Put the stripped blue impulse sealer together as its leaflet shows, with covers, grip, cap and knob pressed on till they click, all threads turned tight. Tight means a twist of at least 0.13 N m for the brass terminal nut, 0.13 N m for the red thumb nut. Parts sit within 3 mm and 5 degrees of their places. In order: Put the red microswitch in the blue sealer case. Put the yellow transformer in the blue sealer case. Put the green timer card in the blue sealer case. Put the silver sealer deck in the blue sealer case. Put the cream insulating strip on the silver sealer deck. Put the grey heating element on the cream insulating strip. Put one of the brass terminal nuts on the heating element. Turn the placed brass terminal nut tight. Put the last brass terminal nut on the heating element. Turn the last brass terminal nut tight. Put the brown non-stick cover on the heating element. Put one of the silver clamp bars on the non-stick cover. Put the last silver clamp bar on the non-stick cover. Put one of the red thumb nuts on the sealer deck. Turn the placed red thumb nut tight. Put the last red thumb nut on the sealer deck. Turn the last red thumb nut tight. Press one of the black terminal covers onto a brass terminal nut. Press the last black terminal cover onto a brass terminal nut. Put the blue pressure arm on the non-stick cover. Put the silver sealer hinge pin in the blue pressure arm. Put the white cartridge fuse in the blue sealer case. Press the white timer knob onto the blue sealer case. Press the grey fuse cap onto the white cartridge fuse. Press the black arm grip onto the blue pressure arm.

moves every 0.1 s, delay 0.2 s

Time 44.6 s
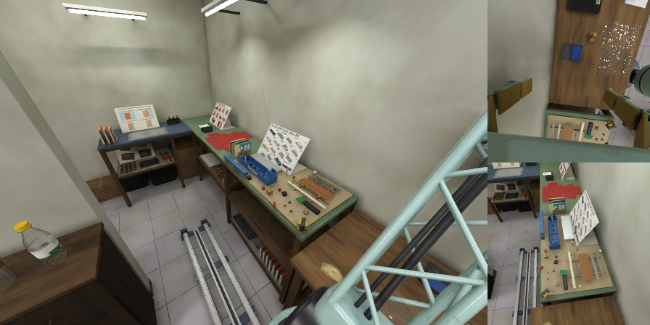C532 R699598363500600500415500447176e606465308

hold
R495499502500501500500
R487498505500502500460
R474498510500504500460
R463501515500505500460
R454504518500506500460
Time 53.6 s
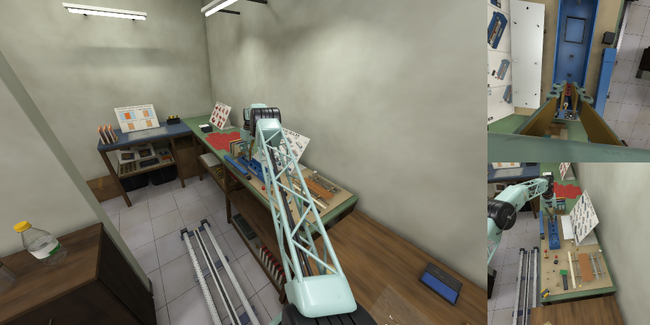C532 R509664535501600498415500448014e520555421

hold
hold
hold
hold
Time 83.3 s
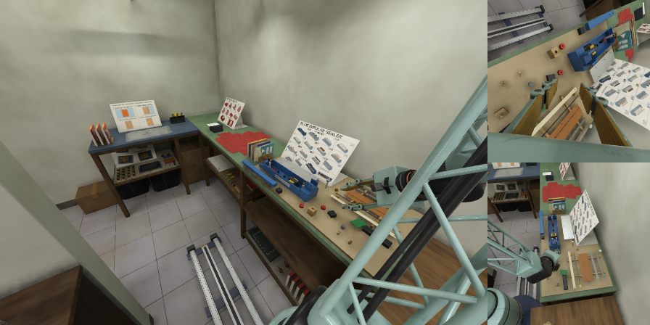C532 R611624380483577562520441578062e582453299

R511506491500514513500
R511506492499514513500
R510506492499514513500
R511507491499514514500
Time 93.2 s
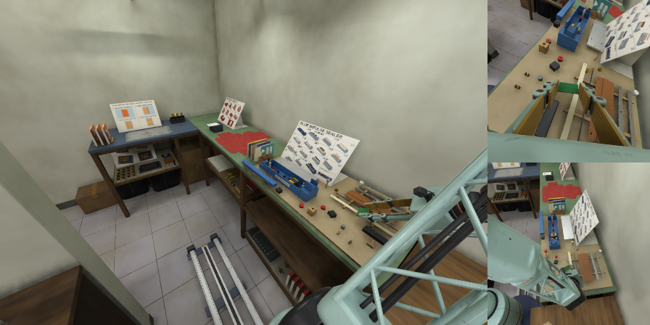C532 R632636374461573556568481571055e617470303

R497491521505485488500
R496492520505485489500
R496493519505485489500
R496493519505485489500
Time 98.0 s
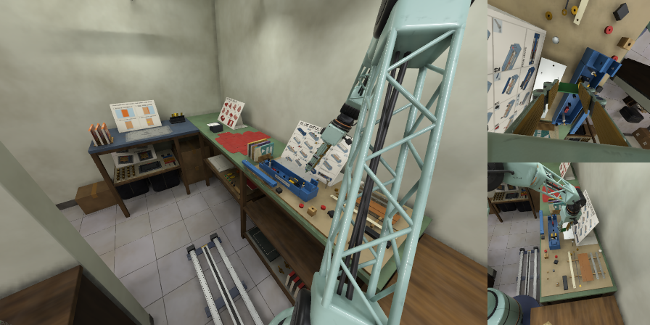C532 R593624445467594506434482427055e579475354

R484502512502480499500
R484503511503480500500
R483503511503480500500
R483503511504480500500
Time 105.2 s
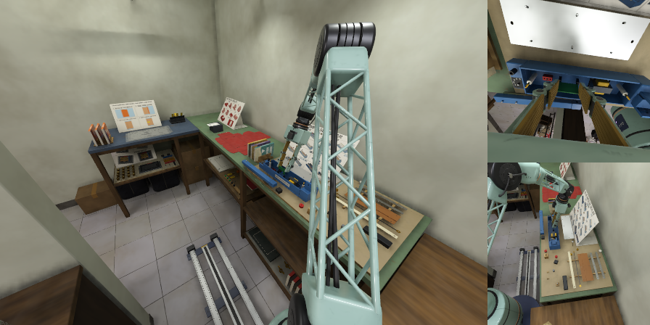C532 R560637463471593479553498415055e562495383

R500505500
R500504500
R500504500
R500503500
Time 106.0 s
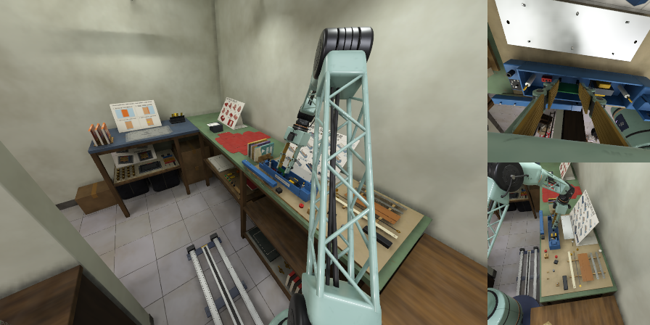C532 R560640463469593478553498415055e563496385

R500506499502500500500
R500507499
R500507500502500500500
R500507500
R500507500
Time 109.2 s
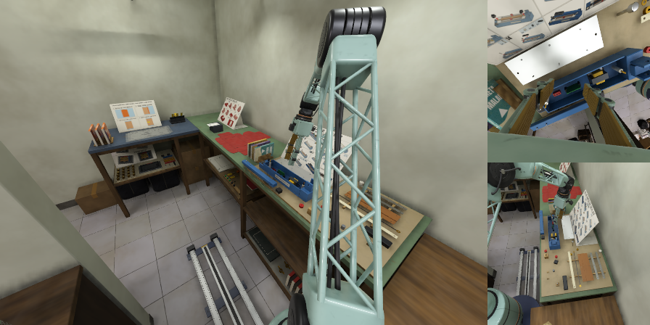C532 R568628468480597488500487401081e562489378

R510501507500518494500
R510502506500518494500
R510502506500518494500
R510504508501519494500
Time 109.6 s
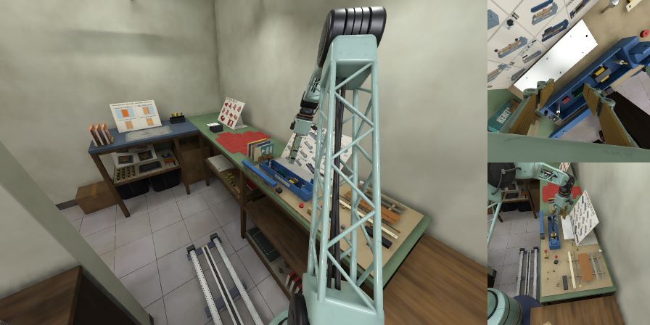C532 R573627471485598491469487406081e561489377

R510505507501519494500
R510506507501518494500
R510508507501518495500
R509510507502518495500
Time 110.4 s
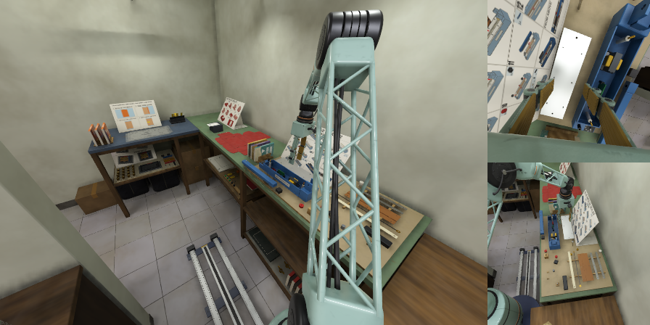C532 R581633477496600497424495435081e561490379

R502514502502505498500
R502510500501502499500
R500506500
hold
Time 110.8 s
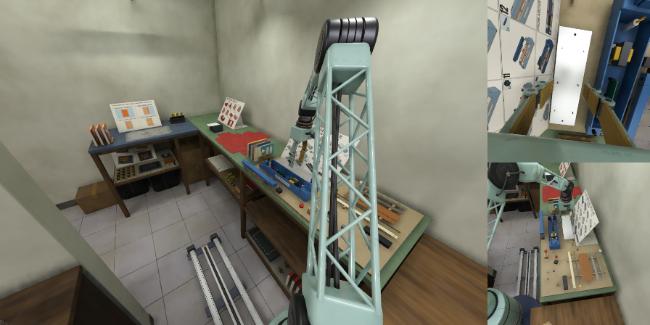C532 R584639479499600499416499446081e562493382

hold
hold
hold
hold
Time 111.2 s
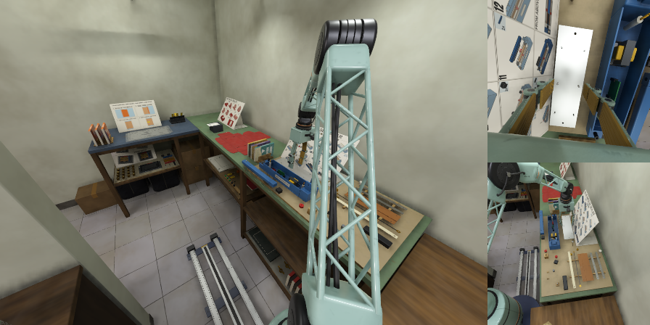C532 R584641479500600500415500447081e562493382

R500505500
R500510501
R500512501
R500510500
R500506500
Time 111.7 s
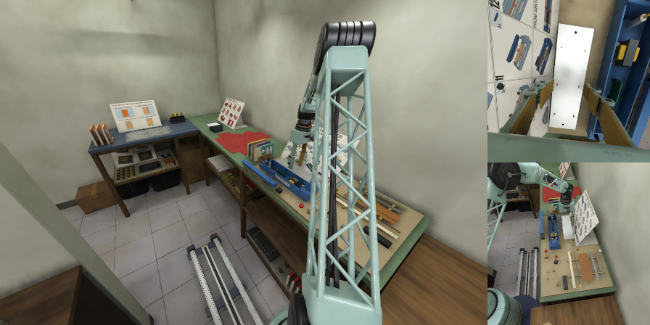C532 R584644479500600500415499447081e562494383

R500505500
hold
hold
hold
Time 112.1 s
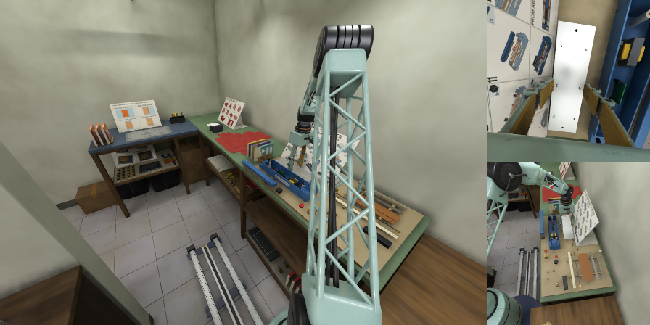C532 R584647479500600500415500447081e562495384

R500500500500500500476
hold
hold
hold
hold
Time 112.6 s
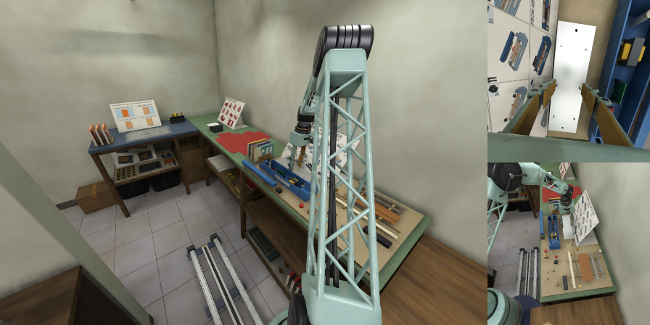C532 R584647479500600500415500447071e562495384

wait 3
R499491499
R497480497
R493466491
R488459484
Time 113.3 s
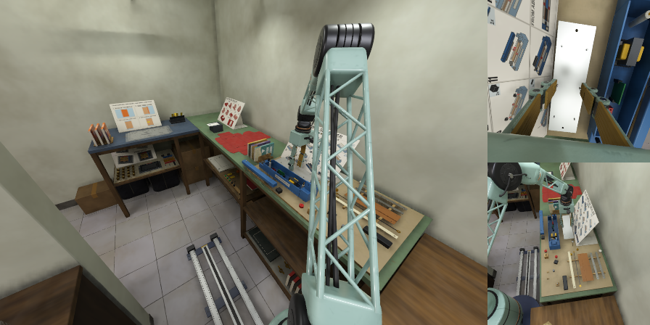C532 R583645478500600500415500447066e562495383

R481459474
R476464468
R475476467
R478487471
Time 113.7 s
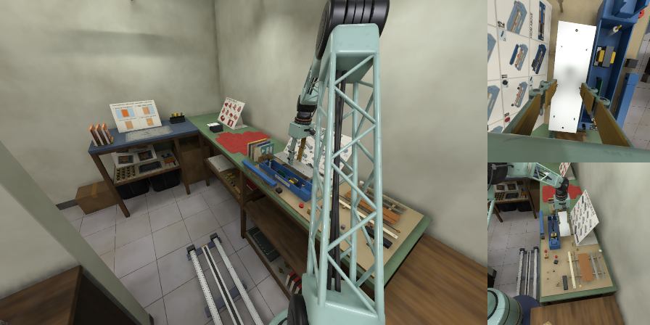C532 R579631473500600501415501447066e558484373

R484497479
R491503487
R496505495
R499504499
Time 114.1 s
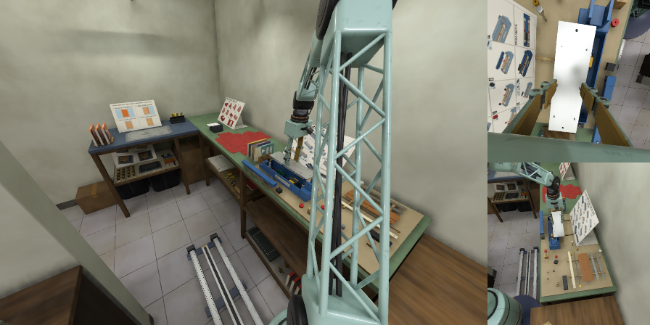C532 R569625460500600501415501447066e552475363

hold
hold
hold
hold
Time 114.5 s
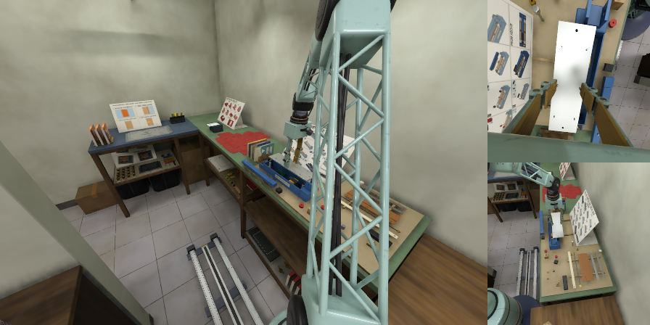C532 R569627459500600500415499447066e552475363

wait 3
R493500495
R486501491
R483501489
R484500490
R487500492
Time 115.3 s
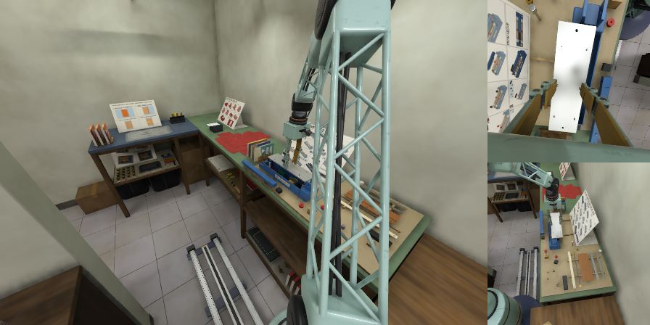C532 R567627458499600500415499447066e551474362

R492501495
R496503497
R498506499
R499507500
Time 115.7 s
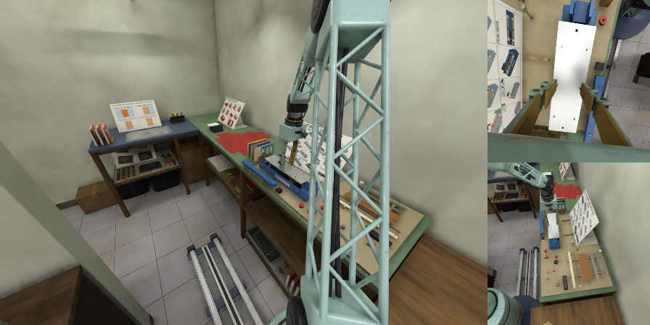C532 R561628454500600500415500447066e548472360

R500507500
R500507500
R500507500
R500507500
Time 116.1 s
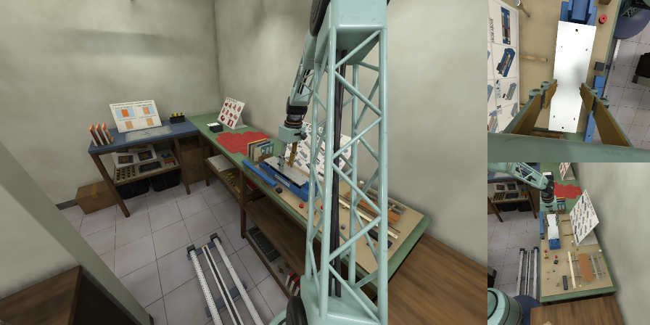C532 R560630454500600500415499447066e548474362

R500506499
R500506500
R500505500
R500503500
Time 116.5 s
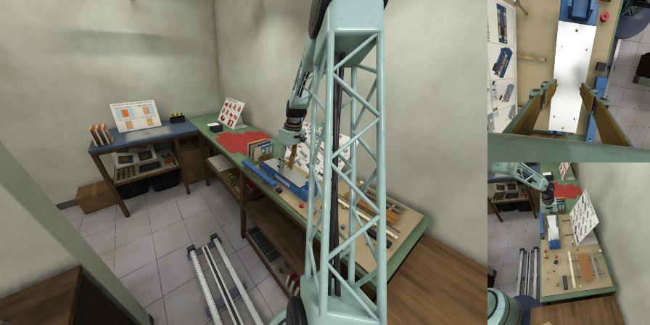C532 R560634454500600500415500447066e548475363

hold
hold
R500501500500500500510
R500501500500500500507
hold
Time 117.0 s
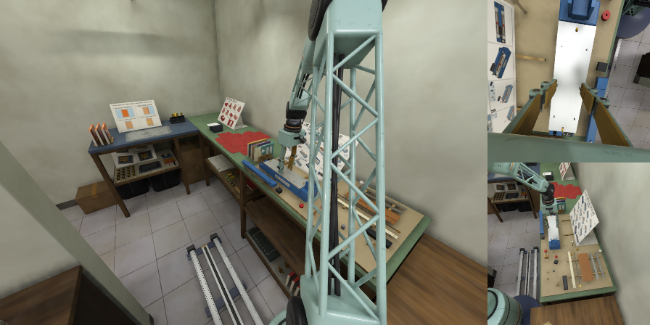C532 R560635454500600500415500447066e548475364

hold
hold
hold
hold
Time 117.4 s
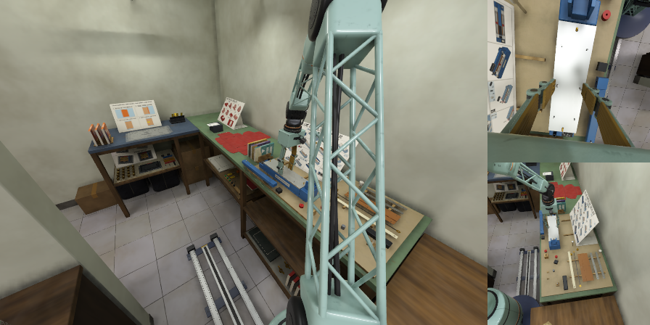C532 R560636454500600500415500447073e548475364

hold
R501492499
R504482496
R512473489
R521470481500500500460
R529474472
R535478467
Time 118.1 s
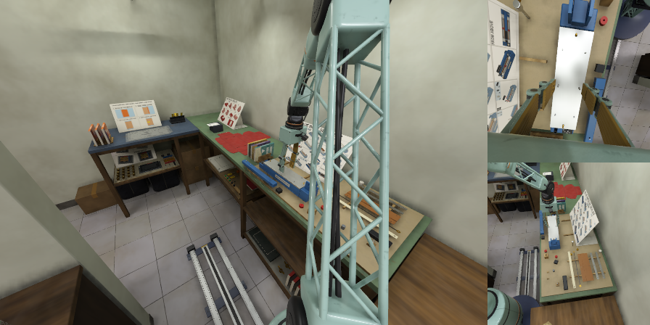C532 R563629452500600500415500447073e549472360

R538485465
R540488463
R540492463
R540495463
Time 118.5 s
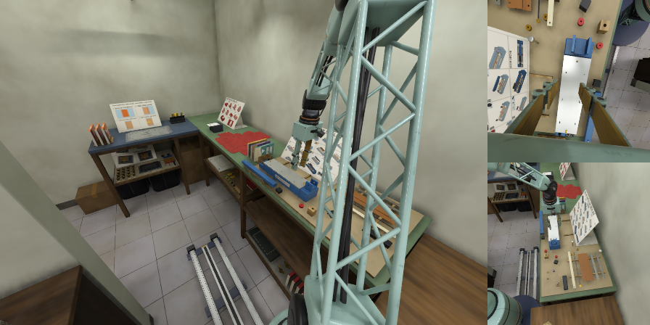C532 R576620440499600501415500447050e554464346

R540499463
R540501463
R540503462
R540505462
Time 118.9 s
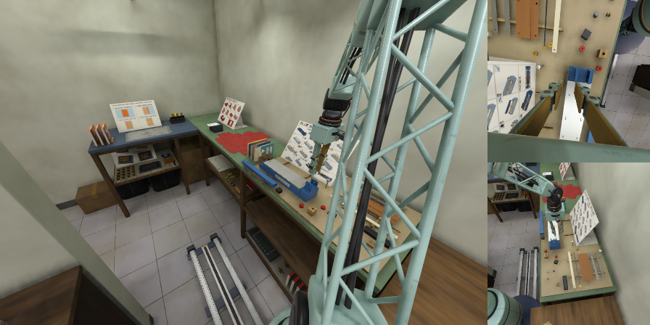C532 R592618424499600501415500447033e561460336

R540507463
R540509463
R539512464
R539515464
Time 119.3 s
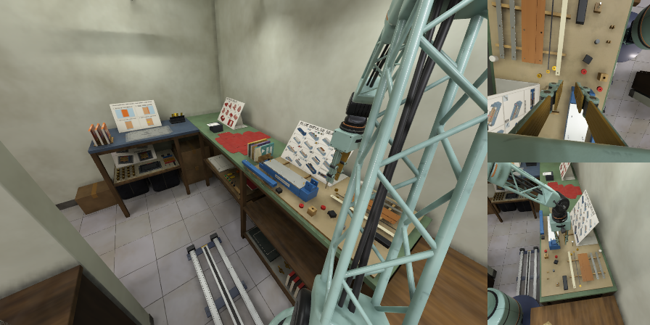C532 R609619409498600501415499447033e568458328

R538518464
R537522465
R535527467
R532531471
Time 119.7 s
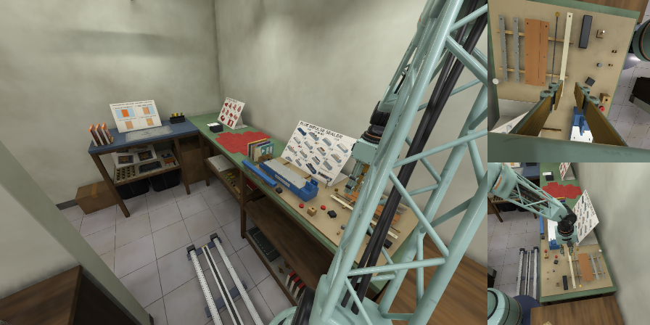C532 R623624396498600501415499447033e576458324

R525534477
R517533484
R509527492
R504520496
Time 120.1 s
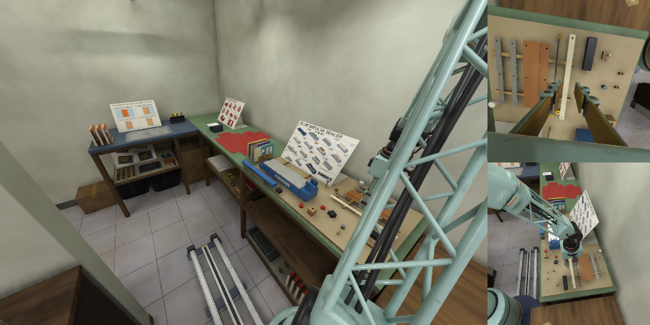C532 R637637382498600501415499447033e587462325

R501512499
R501507500
hold
R500501500
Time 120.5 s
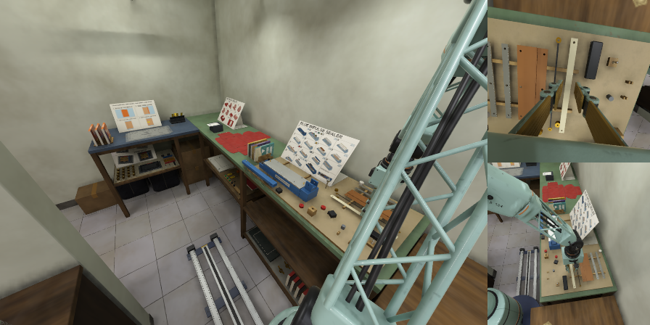C532 R640645380499600500415499447033e593466328

hold
hold
hold
R500505500
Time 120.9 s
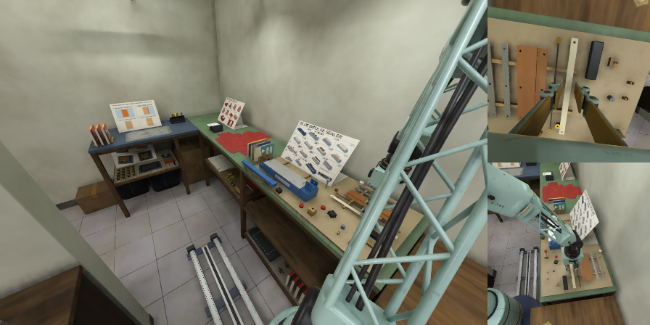C532 R640646380500600500415500447033e593466329

R500511500
R500512500
R500508500
hold
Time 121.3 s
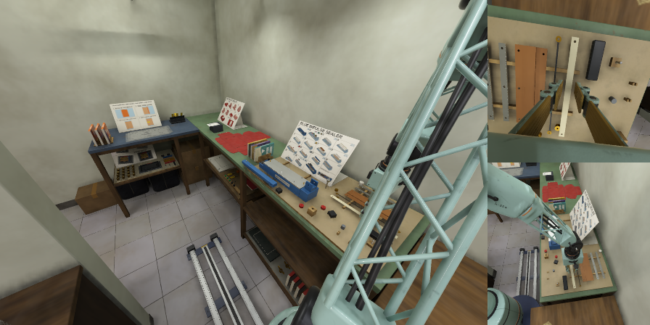C532 R640648380500600500415500447033e594467330

R500501500
hold
R500500500500500500476
hold
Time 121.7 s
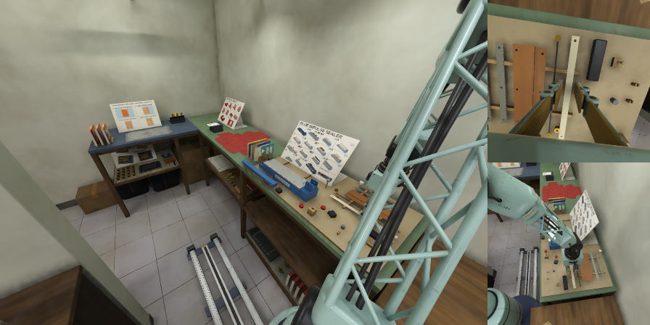C532 R640650380500600500415500447033e595468331

hold
hold
hold
hold
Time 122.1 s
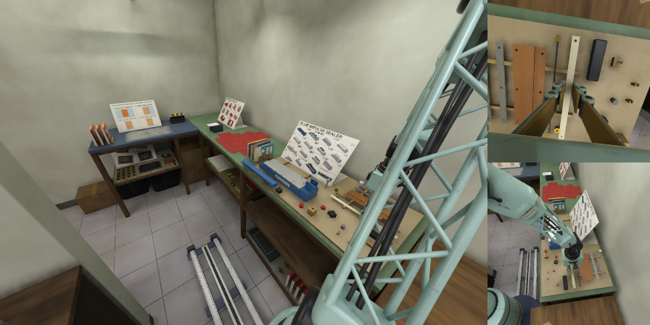C532 R640651380500600500415500447017e595468331

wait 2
R499491500
R498481502
R493469506
R488464511500500500500
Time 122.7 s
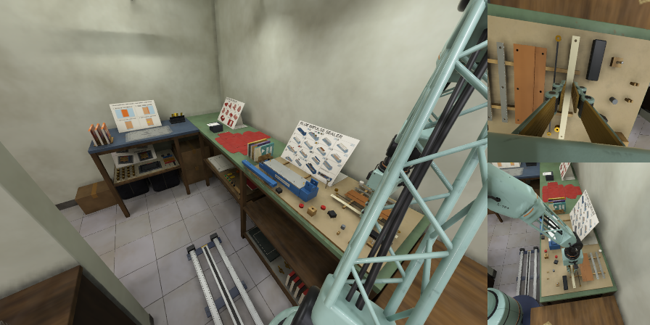C532 R639648380500600500415500447017e594468331

R480461518
R474463524
R469468528
R466471531
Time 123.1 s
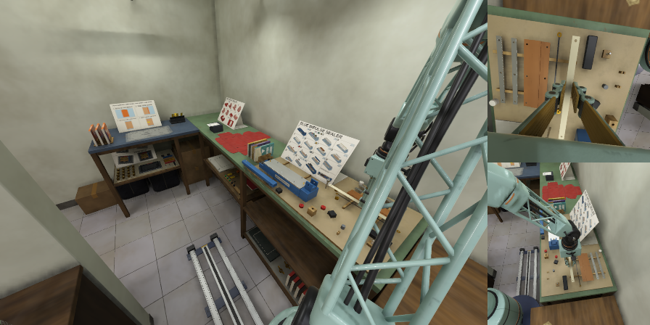C532 R634633385501600500415501447017e584461325

R464477533
R463481534
R462484535
R461487536
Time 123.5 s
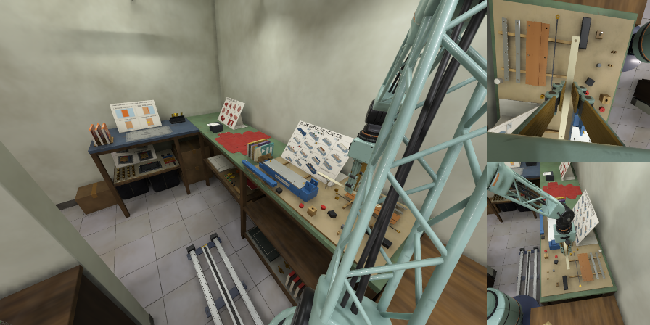C532 R620622398502600499415501447017e573458325

R460490536
R460493536
R460495537
R459497538
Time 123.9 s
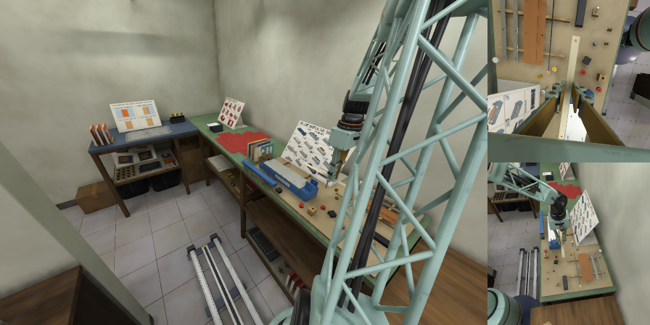C532 R606617411502600499415501447017e565458329

R459500537
R460503537
R460507537
R460510536
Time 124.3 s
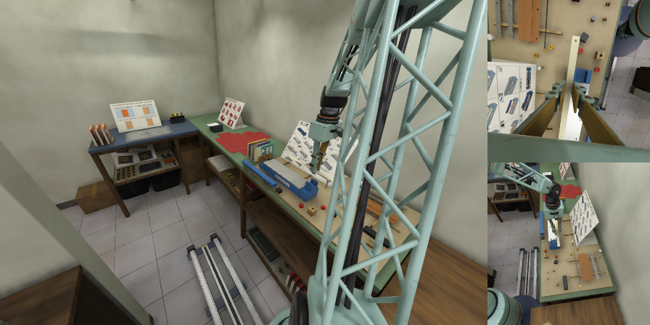C532 R587615427501600499415501447017e558460337

R461516535
R464521533
R471525527
R479527519
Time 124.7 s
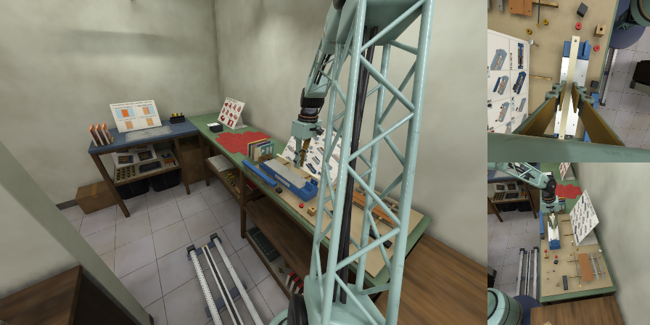C532 R571620442501600499415500447017e552465348

R489523511
R495517505
R499511501
R500507500
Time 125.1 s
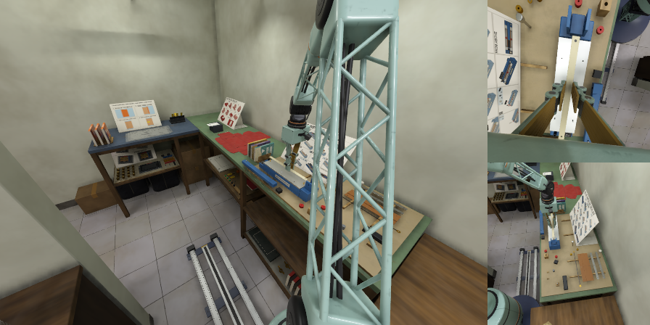C532 R564629449500600499415500447017e549471358

hold
hold
R499500500
hold
hold
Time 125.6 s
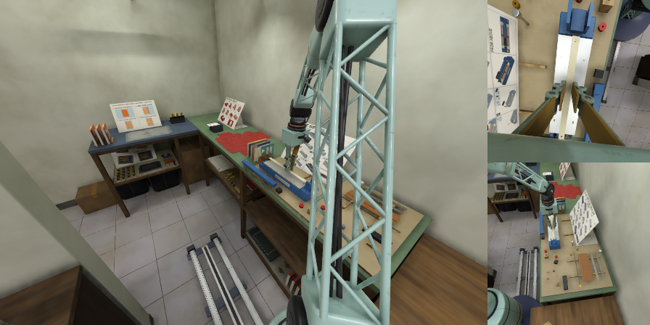C532 R564632449500600500415500447017e550472359

hold
R500503500500499500500
R500506500
R500508500
R500508500
